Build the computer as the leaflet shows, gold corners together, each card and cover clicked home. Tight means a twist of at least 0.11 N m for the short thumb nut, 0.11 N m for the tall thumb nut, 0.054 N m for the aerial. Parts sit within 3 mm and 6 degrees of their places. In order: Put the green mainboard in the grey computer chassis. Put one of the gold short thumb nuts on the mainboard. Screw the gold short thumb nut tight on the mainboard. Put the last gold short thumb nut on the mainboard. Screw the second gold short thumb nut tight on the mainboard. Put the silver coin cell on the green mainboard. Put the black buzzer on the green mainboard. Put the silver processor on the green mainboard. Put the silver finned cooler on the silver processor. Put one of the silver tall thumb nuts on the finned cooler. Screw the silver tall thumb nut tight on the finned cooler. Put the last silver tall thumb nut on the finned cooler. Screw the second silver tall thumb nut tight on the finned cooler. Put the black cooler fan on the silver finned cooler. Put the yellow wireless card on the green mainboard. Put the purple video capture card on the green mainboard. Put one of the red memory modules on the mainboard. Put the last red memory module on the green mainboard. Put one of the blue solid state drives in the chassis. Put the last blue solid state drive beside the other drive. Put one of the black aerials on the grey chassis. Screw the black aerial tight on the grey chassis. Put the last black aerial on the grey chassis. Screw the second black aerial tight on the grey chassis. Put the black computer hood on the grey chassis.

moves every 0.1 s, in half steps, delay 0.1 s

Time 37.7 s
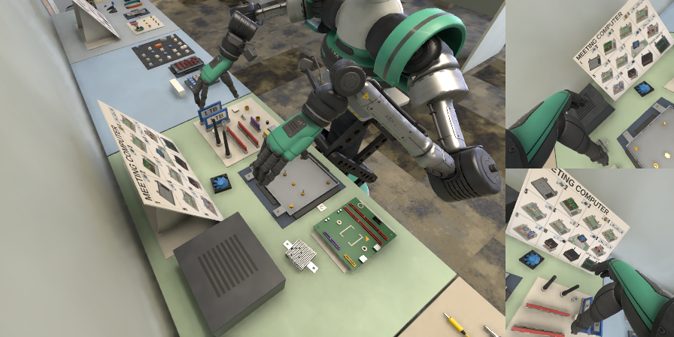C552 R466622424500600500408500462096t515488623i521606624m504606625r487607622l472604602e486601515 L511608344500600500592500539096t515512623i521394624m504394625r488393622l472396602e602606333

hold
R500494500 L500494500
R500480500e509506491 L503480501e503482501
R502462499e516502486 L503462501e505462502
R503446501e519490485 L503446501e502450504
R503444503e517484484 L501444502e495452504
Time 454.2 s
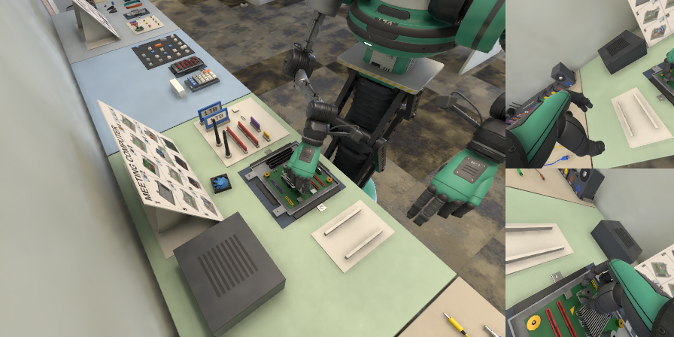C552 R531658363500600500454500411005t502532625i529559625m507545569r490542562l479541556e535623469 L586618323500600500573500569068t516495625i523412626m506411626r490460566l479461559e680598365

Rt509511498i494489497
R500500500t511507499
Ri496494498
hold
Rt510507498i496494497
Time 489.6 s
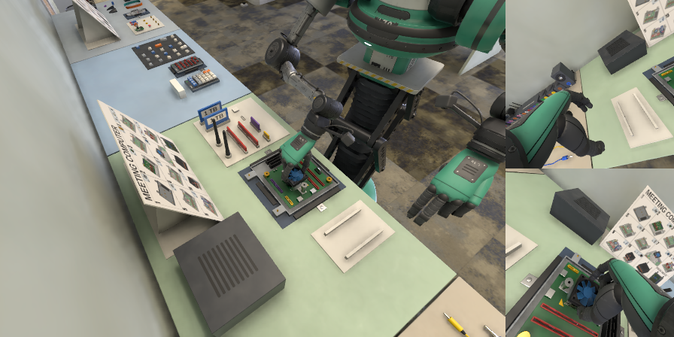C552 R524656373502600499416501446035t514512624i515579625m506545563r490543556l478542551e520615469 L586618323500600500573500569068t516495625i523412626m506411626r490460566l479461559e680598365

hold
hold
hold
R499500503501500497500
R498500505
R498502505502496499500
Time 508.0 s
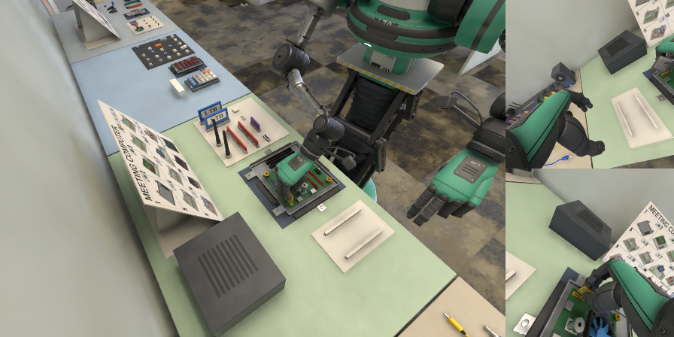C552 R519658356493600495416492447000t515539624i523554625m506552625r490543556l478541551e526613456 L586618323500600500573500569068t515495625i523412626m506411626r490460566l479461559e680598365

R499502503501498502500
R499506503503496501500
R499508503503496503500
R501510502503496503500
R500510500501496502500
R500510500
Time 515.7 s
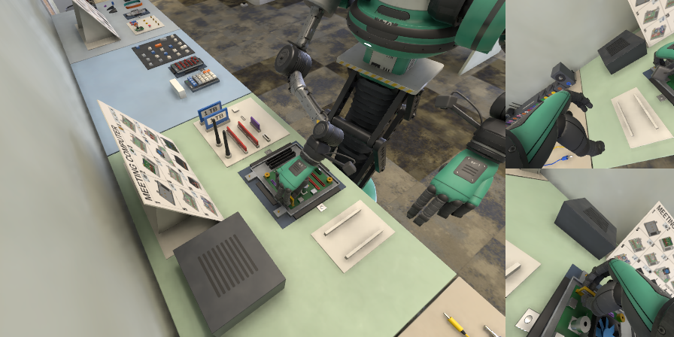C552 R519662356492600497418492444013t515533624i524560625m506561625r490540565l479539560e527614456 L586618323500600500573500569068t515495625i523412626m506411626r490460566l479461559e680598365

R500498500
R498482501
R497462503t500498500i500503500m500502500
R493450523t500497500i500504500m500504500
R485448549
R475462575
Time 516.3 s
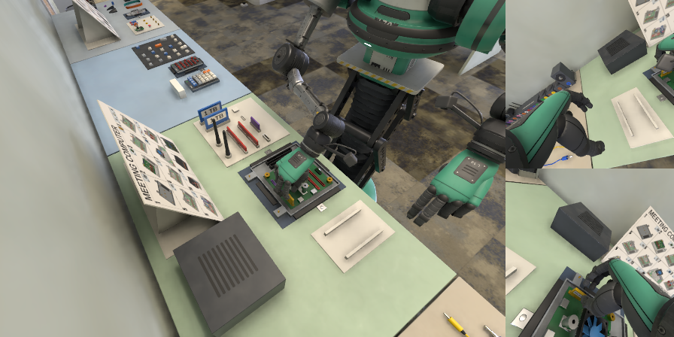C552 R518654359492600497418492444017t515531624i524563625m506563625r490540566l479539560e525613457 L586618322500600500573500569068t515495625i523412626m506411626r490460566l479461559e680598365

R470482593e458510585
R468496603500502500500e459506598
R467498605
R467496605
R469498605500500500500
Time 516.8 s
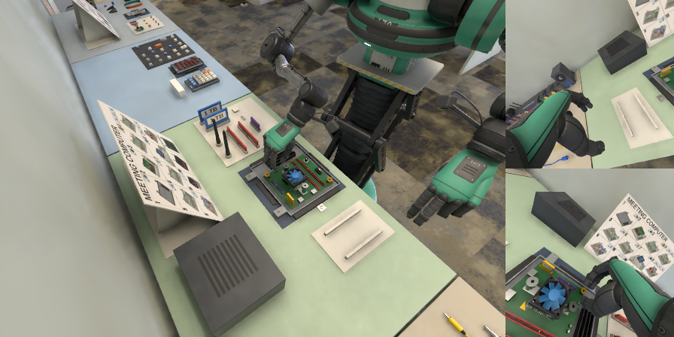C552 R510650383492600496418491444019t515530624i524564625m506565625r490540566l479539560e516615479 L585618323500600500573500569068t515495625i523412626m506411626r490460566l479461559e680598365

R469498605
R467496605e476466610
R467496605e477452609
R468498603e481442608
R468496603499502498500e487428605
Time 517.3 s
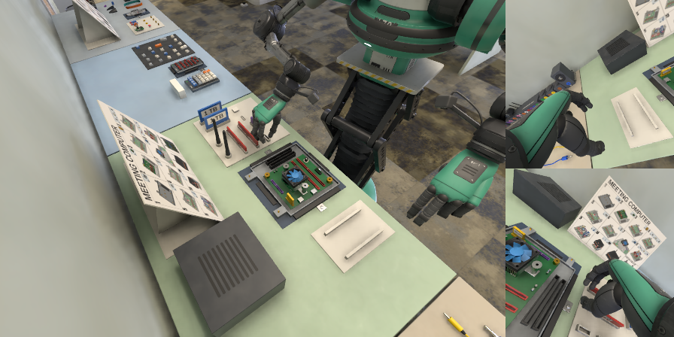C552 R502649410491600496418490444019t515530624i524564625m506565625r490540566l479539560e510608508 L586618323500600500573500569068t515495625i523412626m506411626r490460566l479461559e680598365

R468496603e488412604
R469496600
R470498597
R477508579
R483520554
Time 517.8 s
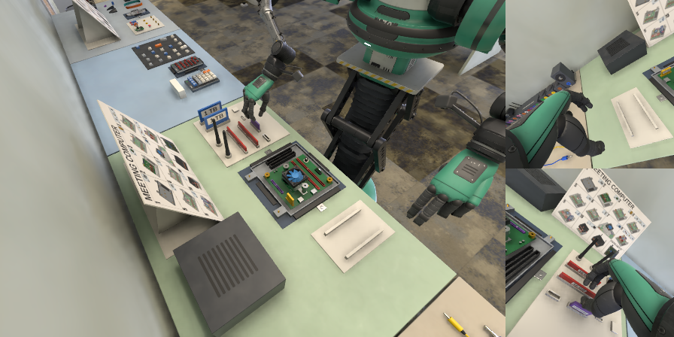C552 R494648436492600495417490445019t515530624i524564625m506565625r490540566l479539560e507584533 L586618323500600500573500569068t516495625i523412626m506411626r490460566l479461559e680598365

R490532531
R495536513
R497526503
R498512501
hold
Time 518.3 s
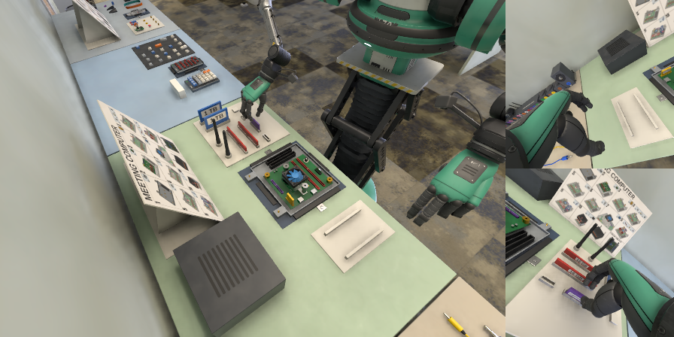C552 R492655442492600495417491445019t515530624i524564625m506565625r490540566l479539560e508578537 L586618323500600500573500569068t516495625i523412626m506411626r490460566l479461559e680598365

hold
hold
R502512499498500501500
R501524497
R502528499
R500524500
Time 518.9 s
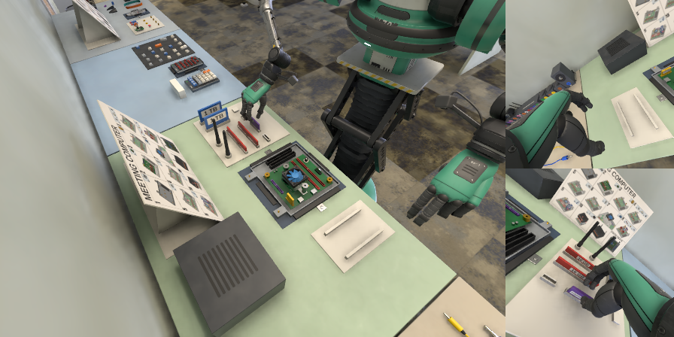C552 R492658442492599495417490445019t515530624i524564625m506565625r490540566l479539560e508580537 L586618323500600500573500569068t515495625i523412626m506411626r490460566l479461559e680598365

R500516500
hold
hold
hold
Rt500505500i500495500m500495500
hold
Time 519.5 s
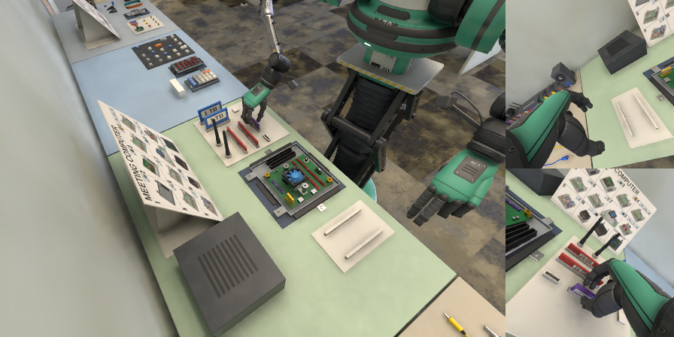C552 R492662442492599494417490445019t515530624i524564625m506564625r490540566l479539560e509582537 L586618323500600500573500569068t515495625i523412626m506411626r490460566l479461559e680598365

Ri500495500m500495500
Rt500504500i500495500m500495500
Ri500495500m500495500
Rt500504500i500494500m500495500
Rt500504500i499494500m500495500
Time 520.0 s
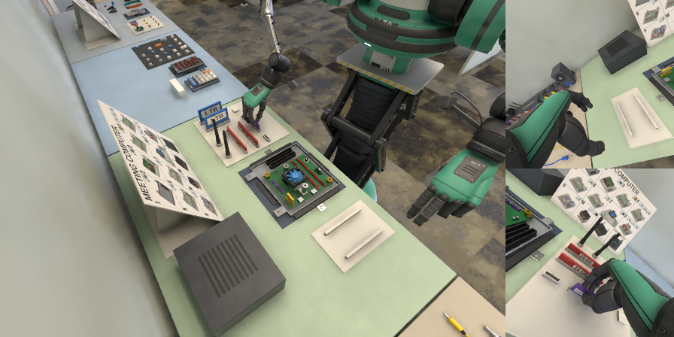C552 R492662442492599494417490445005t515536624i524556626m506556625r490540566l479539560e509582537 L586618323500600500573500569068t516495625i523412626m506411626r490460566l479461559e680598365

Rt500501500i499498500m500499500
Rt502517493i497492496m499493496r500500499l500500499
Rt504534483i496484492m499486491r500500497l500500497
Rt507544473i495478488m498480487
Rt506541474r500500497
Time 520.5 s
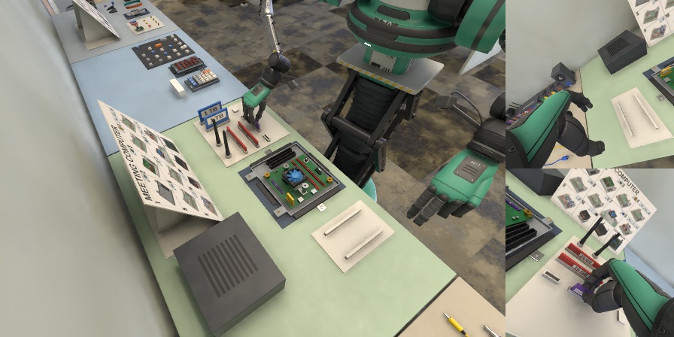C552 R492662442492599494417490445000t515539624i524553625m508554625r490540564l479540558e509582537 L586618323500600500573500569068t515495625i523412626m506411626r490460566l479461559e680598365

Rt506542474i494477488m496479487r500500497l501501498
Rl501501498
Rr500500497l501501498
Rr500500497l500500498
hold
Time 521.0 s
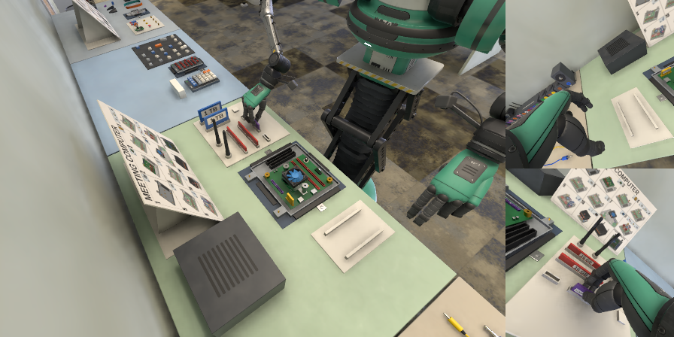C552 R492662442492599494417490445000t515539623i523554626m506554625r490540560l479541555e509582537 L586618323500600500573500569068t516495625i523412626m506411626r490460566l479461559e680598365

R500486500r500501498l500500498
R500464500
R504448480
R512450448r499501499l500501498
R519462417
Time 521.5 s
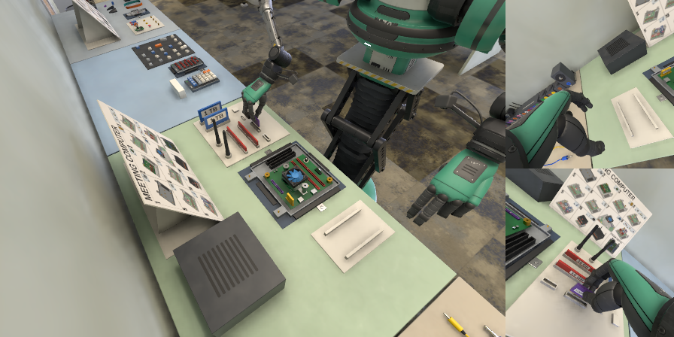C552 R493654439491599494417490445000t515539623i523554626m506554625r490541558l479541552e508580537 L586618323500600500573500569068t516495625i523412626m506411626r490460566l479461559e680598365

R522478400500502500500e500602423
R525490392r500501499
R526492389
R529492390
R527492391
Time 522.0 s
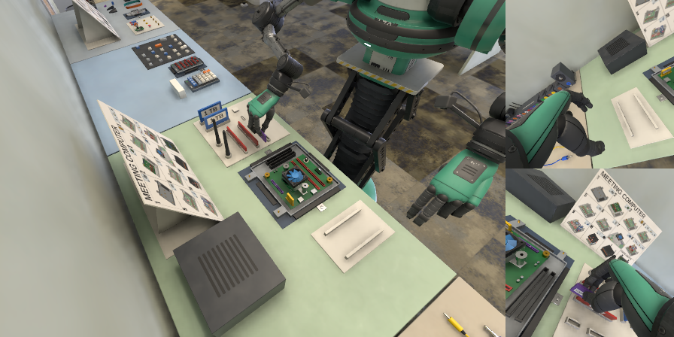C552 R499650412492600495417490446000t515539623i523554626m506554625r490542556l478542551e509603516 L585618323500600500573500569068t515495625i523412626m506411626r490460566l479461559e680598365

R527492391e514540386
R527490391e514526386
R528492393497502499500e519516388
R527492395
R524498408
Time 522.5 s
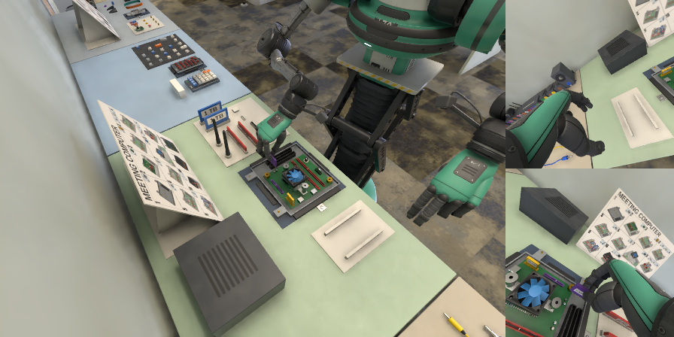C552 R506648384493600495416491446000t515539623i523554626m506554625r490542556l478542551e513614486 L586618323500600500573500569068t515495625i523412626m506411626r490460566l479461559e680598365

R518512430
R511526457
R504536480
R500532496
R499518503500500500500
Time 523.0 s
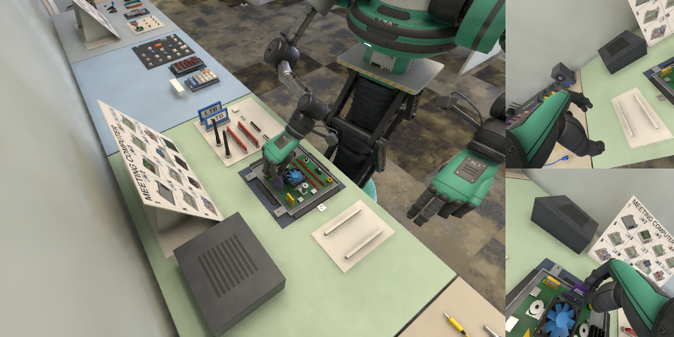C552 R510653370492600495416491447000t515539623i523554626m506554625r490542556l478542551e519615471 L586618323500600500573500569068t515495625i523412626m506411626r490460566l479461559e680598365

hold
hold
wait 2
R500500500500498500500
R500506500500496500500
R500508500500494500500
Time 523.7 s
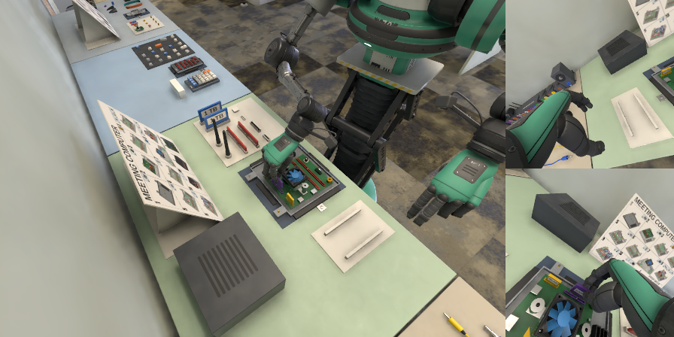C552 R510655370492600495417491446000t515539623i523554626m506554625r490542556l478542551e519615471 L586618323500600500573500569068t516495625i523412626m506411626r490460566l479461559e680598365

R500510500500494500500t506541475r500501499
R500510500
R501512502500498500500
R501510502
R500510500
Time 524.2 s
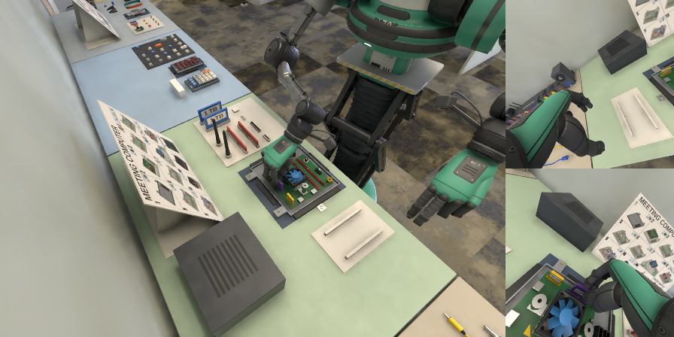C552 R510658370493600494419491443000t515539623i523553626m506554625r490543556l478542551e519616472 L586618323500600500573500569068t515495625i523412626m506411626r490460566l479461559e680598365

R500510500
R500500500
hold
hold
hold
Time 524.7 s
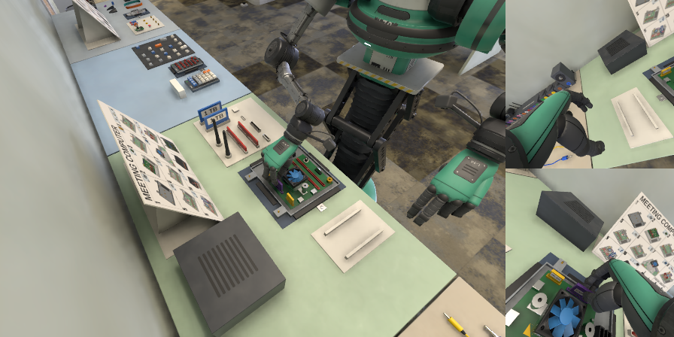C552 R509658370492600494419491443000t514539623i523553626m506554625r490543556l478542551e519616473 L586618323500600500573500569068t516495625i523412626m506411626r490460566l479461559e680598365

hold
hold
hold
R504500498503500503500
R505498498507500506500
R508498498510498507500
